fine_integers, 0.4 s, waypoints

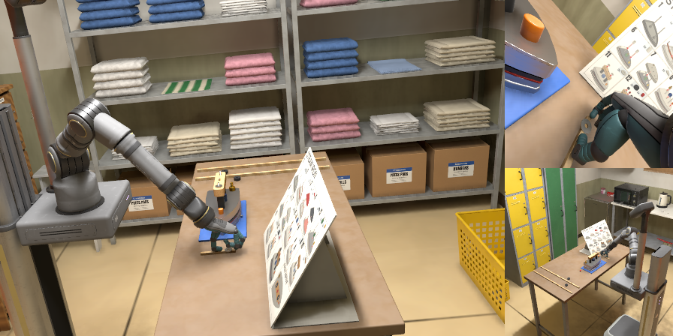R 524 -203 6, 0 0 -100, 100 -1 0, 19, tips 14 17 91, 14 61 91, 5 37 62. Base. Camera 641 -1437 728, -2 93 -36, 100 -1 -9
52391,-20292,563,22278,22149,-15,1898,1367,1731,9075,1384,6116,9111,544,3662,6212,0,0,0

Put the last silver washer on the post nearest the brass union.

52329,-20274,375,22215,22244,-34,1453,1424,2131,9069,1434,5762,9207,546,3663,6223,-7,-14,0
